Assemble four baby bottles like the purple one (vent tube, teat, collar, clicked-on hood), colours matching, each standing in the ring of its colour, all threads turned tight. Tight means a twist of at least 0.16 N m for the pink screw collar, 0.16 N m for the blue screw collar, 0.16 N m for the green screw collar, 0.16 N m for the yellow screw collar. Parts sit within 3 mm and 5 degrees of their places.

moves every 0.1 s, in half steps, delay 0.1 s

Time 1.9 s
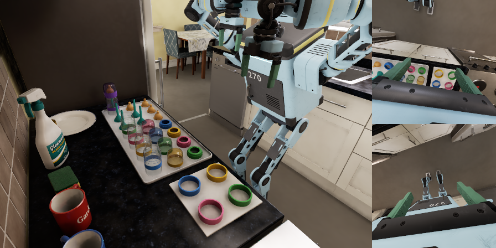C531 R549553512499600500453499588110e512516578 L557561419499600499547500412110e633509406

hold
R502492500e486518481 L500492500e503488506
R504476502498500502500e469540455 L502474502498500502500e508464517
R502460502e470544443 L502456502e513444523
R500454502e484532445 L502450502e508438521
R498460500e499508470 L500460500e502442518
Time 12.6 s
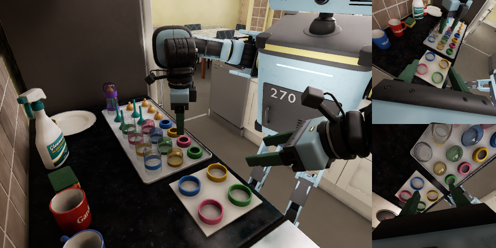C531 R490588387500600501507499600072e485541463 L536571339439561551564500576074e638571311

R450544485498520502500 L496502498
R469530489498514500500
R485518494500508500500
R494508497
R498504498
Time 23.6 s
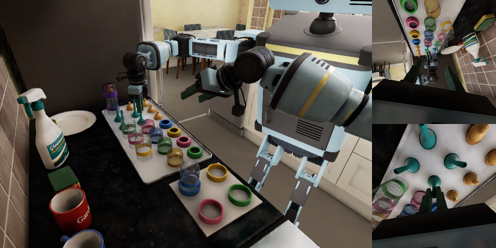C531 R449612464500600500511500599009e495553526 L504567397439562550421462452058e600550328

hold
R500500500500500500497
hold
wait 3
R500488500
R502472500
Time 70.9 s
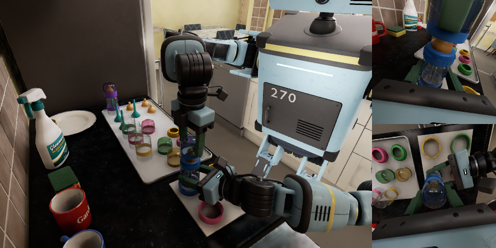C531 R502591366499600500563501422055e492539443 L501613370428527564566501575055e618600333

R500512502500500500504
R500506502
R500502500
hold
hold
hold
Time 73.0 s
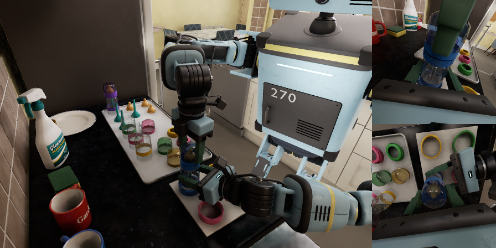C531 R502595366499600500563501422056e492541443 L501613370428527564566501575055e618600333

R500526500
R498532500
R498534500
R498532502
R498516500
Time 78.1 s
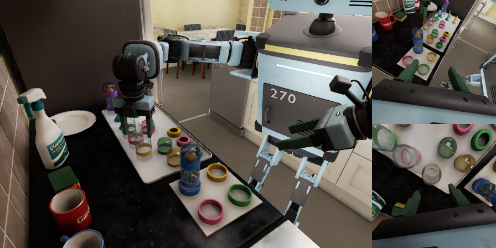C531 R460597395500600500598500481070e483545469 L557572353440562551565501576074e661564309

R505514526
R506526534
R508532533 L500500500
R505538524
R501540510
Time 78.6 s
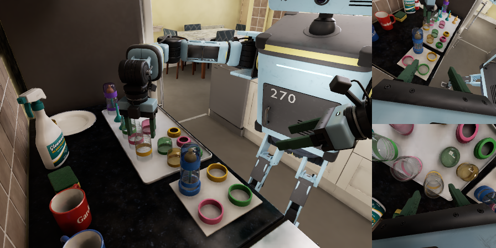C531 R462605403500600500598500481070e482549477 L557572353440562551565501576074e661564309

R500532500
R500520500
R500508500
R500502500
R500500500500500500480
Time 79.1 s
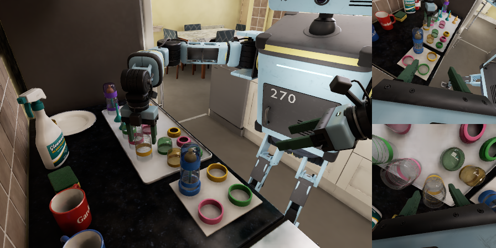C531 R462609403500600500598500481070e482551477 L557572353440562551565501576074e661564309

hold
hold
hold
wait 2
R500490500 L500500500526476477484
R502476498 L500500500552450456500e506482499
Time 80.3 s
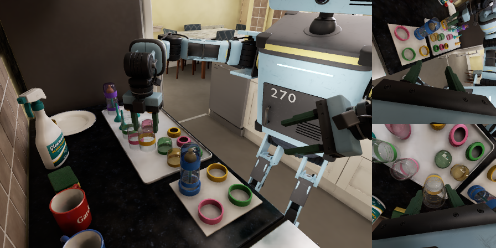C531 R470593400499600501598501482056e483544476 L557572353440562551483428567058e662560308

R581486469500496500500e502488482 L500500500561438449500
R589498466500496500500e503488472 L500500500561438447500e504480500
R593500466500496500500 L500500500561440447500
R595498466500496498500 L500496500561440449500
R595504468502494498500 L500502500561440449500
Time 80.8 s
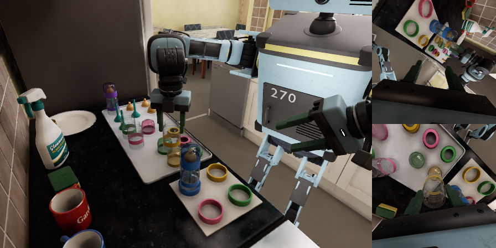C531 R493592391499600501599501486056e484542468 L557572353440562551429429504058e663555308

R593506466 L500500500559440449500
R593510466500496500500 L500500500555444452500
R589516468500496498500 L500500500535464470500
R581520471500496498500e517500448 L500500500513488491500
R564526475
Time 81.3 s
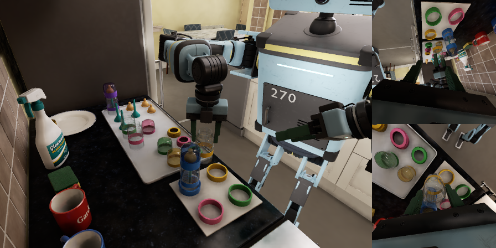C531 R519597382499600501600501490056e487542453 L557572353440562551421463452058e664553308

R546528483498498500500
R527524491
R512516497500498500500
R502508500
R500504500
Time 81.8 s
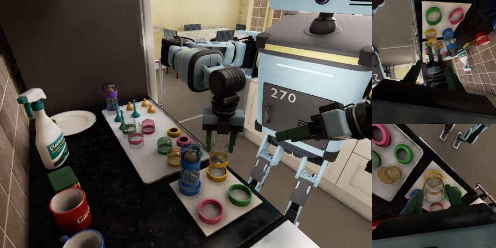C531 R524601380499600501600501492056e489544448 L557572353440562551420463452058e664553308

hold
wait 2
R500502498
R500506498
R500510498
R500512500
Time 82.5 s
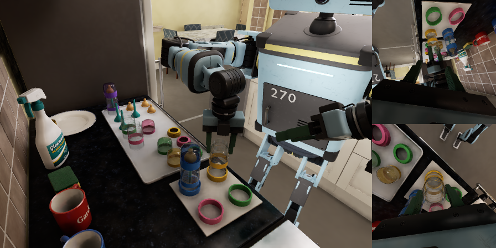C531 R524602379499600501600501492056e489545448 L557572353440562551420463452058e664553308

R500512500
R500510500
R500510500
R500510500
R500512500
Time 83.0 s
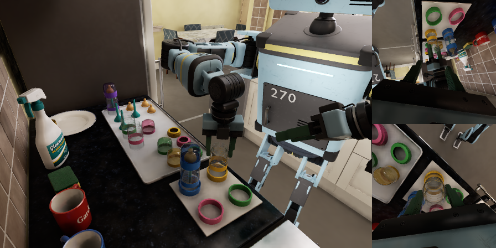C531 R524606379499600501600501492056e489547448 L557572353440562551420463452058e664553308

R500512500
R500510500
R500508500
R500506500
R500504500
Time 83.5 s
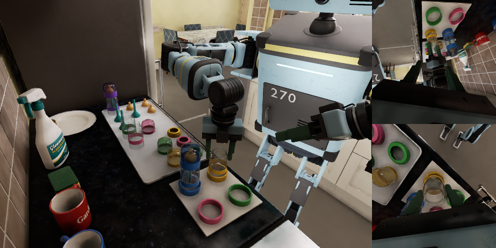C531 R524608379499600501600501492056e489548448 L557572353440562551420463452058e664553308

hold
hold
R500504500500500500514
hold
hold
hold
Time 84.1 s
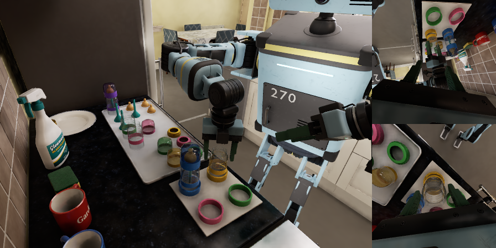C531 R524609379499600501600501492070e489548447 L557572353440562551420463452058e664553308

R500492500
R500482500
R498466500
R496448502
R489444509500496500500
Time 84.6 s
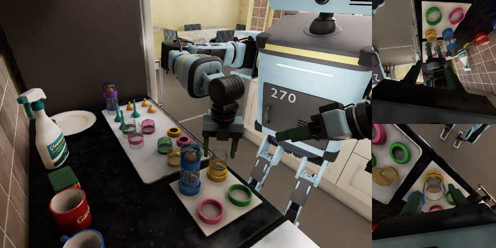C531 R524601380499600500600501492070e489545448 L557572353440562551420463452058e664553308

R474458521500488500500
R455476535500480500500
R435490551500472500500e479496567
R422498561500468500500e479500581 L494500505
R417500565500466500500e481506587 L487498511
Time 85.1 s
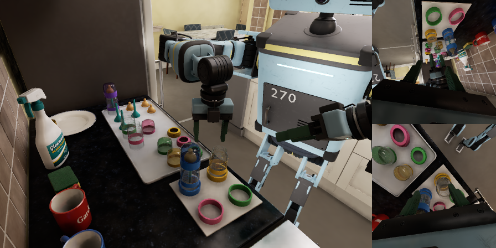C531 R512595389499600500600501509070e484542463 L557572353440562551420463452058e663553308

R415500566500464500464e487510586 L470496523e468488497
R415502566502462500500e492508579 L452496539
R415500566500462500500 L435492553
R415504568500464500500 L424496562
R415500568500464502500 L417490569
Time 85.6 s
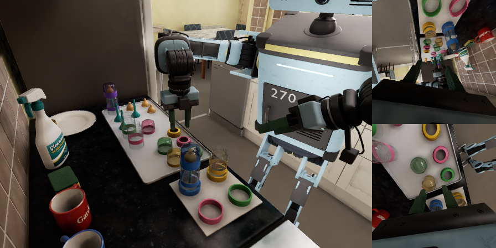C531 R489595407500600500590500543034e482545486 L545571363440562551420463452058e646550308

R415500566500464502500 L417492569
R415500566500464500500 L417492569
R417502565502464500500 L419492569
R417502565500462502500 L419492567
R417500565500462502500e510498539 L421492567
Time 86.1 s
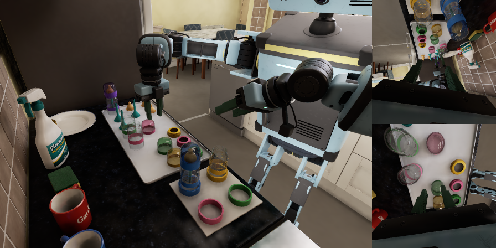C531 R466596425500600501571500570034e485548501 L522569382440562551420462452058e618545316

R417500567500464500500 L428492562
R415500566500464500500 L439492551
R417502565500464502500 L454496537
R418502563500464502500 L470498523
R428508556502466502500 L485498512
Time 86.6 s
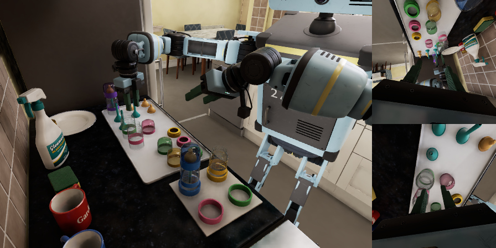C531 R442596444500600500543500590034e486548507 L505567396440562550421462452058e602543327

R442518542502474502500
R461524528500482500500
R478522516500490500500
R491514507500496502500 L500500500
R496506502
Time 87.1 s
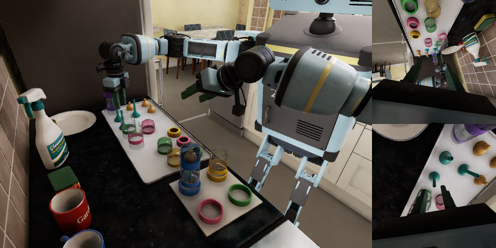C531 R431601453500600501526499597034e486550507 L504567397440562550421462452058e601543328

hold
R500502500
hold
hold
hold
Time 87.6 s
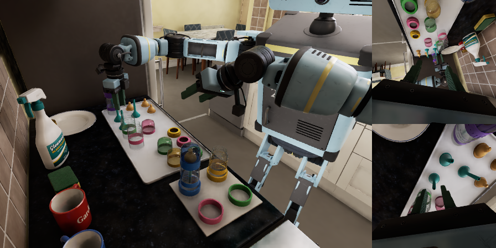C531 R430601453499600501526499597034e486550507 L504567397440562550421462452058e601543328

R502512498
R502528498
R502540500
R502542500
R500532500500498498500
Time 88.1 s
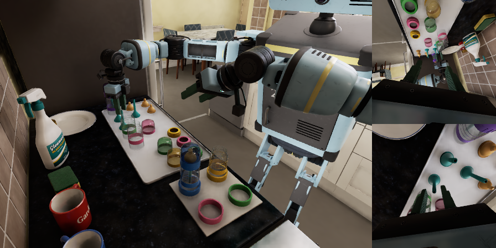C531 R431610453500600501526499597034e486553507 L504567397440562550421462452058e601543328

R500520500
R500510500500500500500
hold
hold
R500500500500500500474
hold
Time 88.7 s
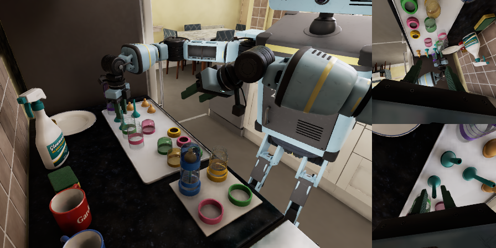C531 R431612453500600501525499597030e486553507 L504567397440562550421462452058e601543328

hold
hold
hold
hold
R500488500500500500497e500488500
R502472500
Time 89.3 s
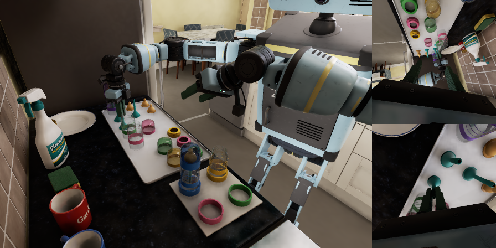C531 R431611453500600501525499597009e486553507 L504567397440562550421462452058e601543328

R504448498500498500500
R508430495500496500500 L500500500
R515410490500494500500
R523404487500492500500
R528412483500488500500
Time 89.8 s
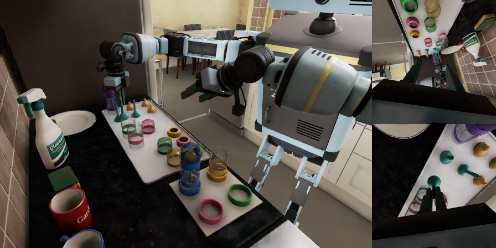C531 R433593452500600500522500598009e487547507 L504567397440562550421462452058e601543328

R538428476500484500500
R555450466502476500500
R572468456500470500500
R573480454492470499500
R568484457484472498500e506494515
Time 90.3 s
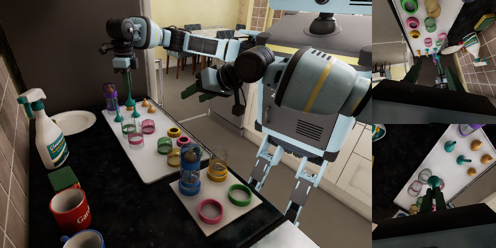C531 R448578443499600500501500600009e487544507 L504567397440562550421462452058e601543328

R560486459477474496500
R556486460474476497500
R556488460472478499500
R556488460470478499500
R556484460470478501500
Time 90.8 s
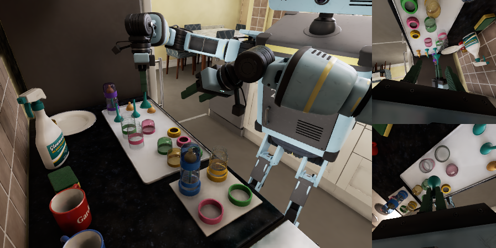C531 R464574431502597477477523595009e489545513 L504567397440562550421462452058e601543328

R556484462472478503500
R556484460470478503500
R554484460470478505500
R554484462471480507500
R556484462471480507500
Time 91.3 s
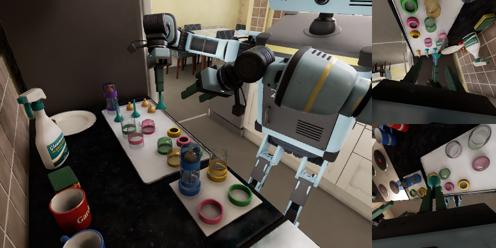C531 R479570420506588452457545578009e491547519 L504567397440562550421462452058e601543327

R554484462471480507500
R550484462473482507500
R543486469477486507500
R536490476481488506500e505496510
R523492486487492505500
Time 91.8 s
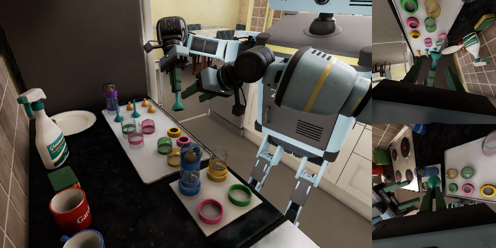C531 R493566410510574434442559557009e493548521 L504567397440562550421462452058e601543328

R513496493492496503500
R506500495
hold
R502500498
R502500500
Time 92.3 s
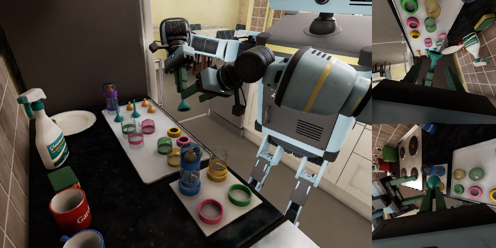C531 R496565409510571430440560552009e493547522 L504567397440562550421462452058e601543328

hold
hold
hold
L496510498
L492524497
L485542496
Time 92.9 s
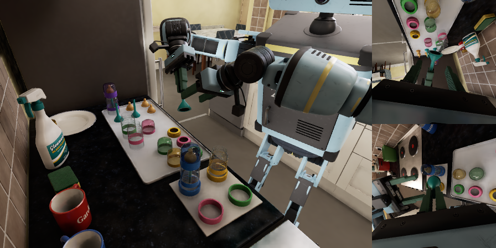C531 R496565409510571430440560552009e493547522 L503569397440562550421462452058e601544328

L479550496
L476546505
L475534515
L481522514
L489512509
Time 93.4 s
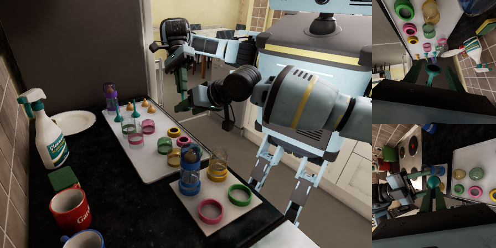C531 R496565409510571430440560553009e493547522 L497580399440562551421462453058e597550331

hold
L500502500
L500500500500500500480
hold
hold
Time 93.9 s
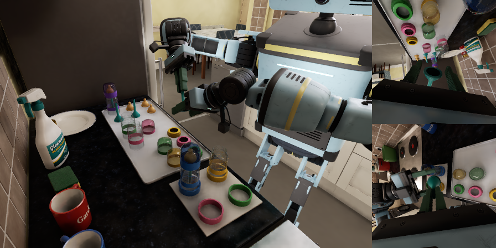C531 R496565409510571430440560552009e493547522 L497580399440562551421462452047e596550332

hold
hold
L500500500500500500495
hold
hold
R500500500500500500521
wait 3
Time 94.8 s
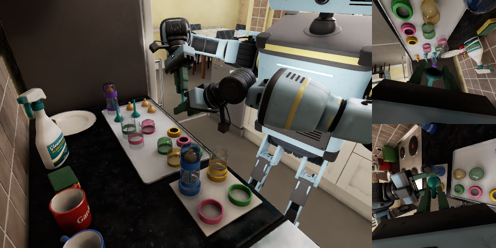C531 R496565409510571430440560552030e493547522 L497580399440562551421462452042e596550332

hold
hold
R498496504500500500504
R499488512
R497478525
R492466539
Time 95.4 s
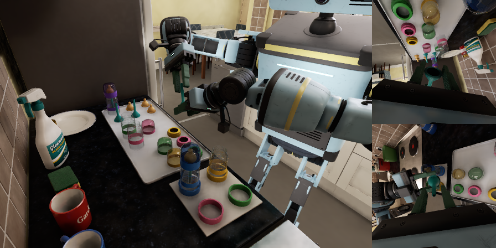C531 R495563411510571430440560552034e494547524 L497580399440562551421462452041e596550332

R487470550504502500500
R482492556512506497500
R474518559519510494500
R467538564525514493500
R463552570529516493500
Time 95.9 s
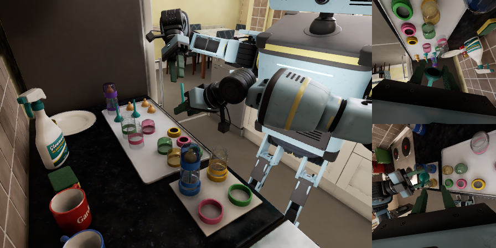C531 R489563427508579439446555564034e499548531 L497580399440562551421462452041e596550332

R464556572531516493500
R464554572531518493500 L500500500487514511500
R462554573532518495500 L500500500463538532500e500498500
R462554573530518497500 L500500500445554546500
R464552572530520497500 L500500500439558551500
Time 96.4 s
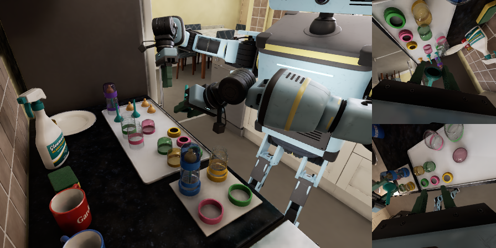C531 R479578447505593463462536585034e503550537 L497580399440562551423438485041e596550332

R464552572530520499500 L500500500439560551500
R462554573530520499500 L500500500441560551500
R462552573530520501500 L500500500441560551500
R464550572530520501500 L500500500439560553500
R464552572526522501500 L500500500439562553500
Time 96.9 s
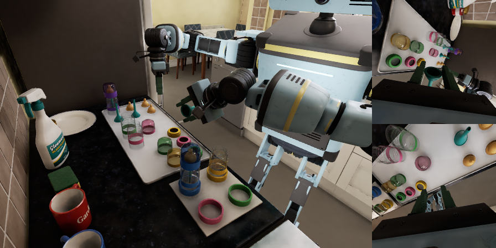C531 R469592468502599490480510597034e506551539 L497580399440562550473425560041e596553332

R464554572520522502500e511508513 L500500500439560551500
R462554573514522502500e518510518 L500500500439560551500e500500500
R461552571506522501500 L500500500439560551500
R466546562500520502500 L500496500441560553500
R475548551500516500500 L500506500441560551500
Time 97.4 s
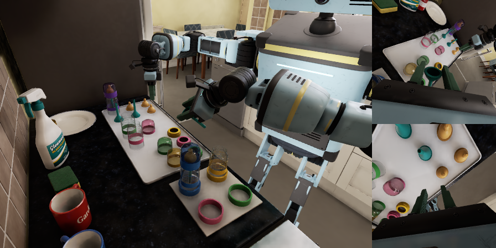C531 R458608488500600500502500600034e511553544 L497581399440562551551481584041e596554332

R482534534500510500500 L500500500452548539500
R488520519500506500500 L500498500478522518500
R493512509 L500498500494506505500
hold
R500502500 L500500500
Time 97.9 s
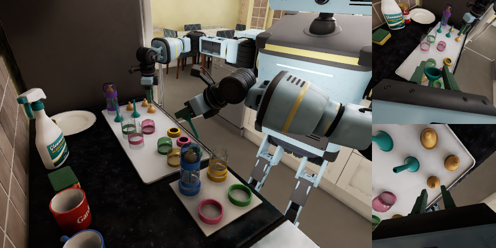C531 R456613492500600500506500600034e512553545 L497580399440562551565501576041e596554332

hold
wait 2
R500508498 L506498497502500504500
R500516498 L511494493507500507500
R500522496 L519490486511500513500
R500524498 L526486481516500518500
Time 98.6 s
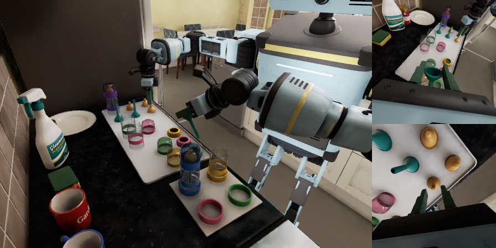C531 R456615492500600500506500600034e512553544 L498579398438558553565501576041e600557329

R500520500 L534482476521500524500
R500512500500502500475 L539480474523500526500
R500506500 L545480471523500528500e569548464
L547482469523500528500
L553488466523500526500
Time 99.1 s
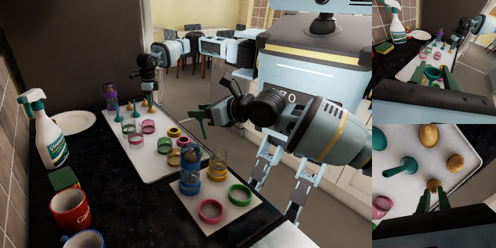C531 R456619492501600501507499600011e511553544 L510574391427527562565501576041e617570319

L556496464523502526500
L551496468521502524500
L542496475516500518500
L526498483509500513500
L515500488507500507500
